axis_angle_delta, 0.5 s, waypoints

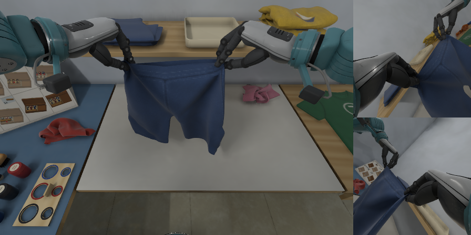R 475 -105 401, 39 54 -74, 44 60 67, 0, tips 13 37 125, 26 47 125, 6 51 126. L 475 114 401, 41 -30 -86, -70 50 -51, 0, tips 16 -36 125, 23 -50 125, 5 -48 126. Base. Head 0 50. Camera 130 0 604, 65 0 -76, 0 -100 0

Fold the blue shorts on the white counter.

right position: -5.6 -0.4 -2.0; rotation: 0.21 -0.05 0.98 5.9; thumb: 0.4 2.2 -0.8; index: -0.7 -1.2 -0.6; middle: -0.1 -0.9 -0.5
left position: -5.6 -0.2 -2.0; rotation: -0.16 -0.19 -0.97 16.1; thumb: 0.1 -2.4 -0.9; index: -0.4 1.6 -0.7; middle: 0.0 0.8 -0.5
base: 0.0 0.0 0.0
head: 0.0 -0.1
